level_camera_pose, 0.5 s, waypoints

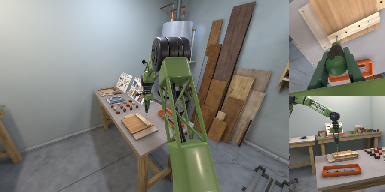R 22 470 872, 0 100 0, -38 0 92, 32. Base. Camera 670, 0 38 92, 100 0 0
R505617468500600500462500592032 B500500500

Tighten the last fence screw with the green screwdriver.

R505618468500600500537500593023
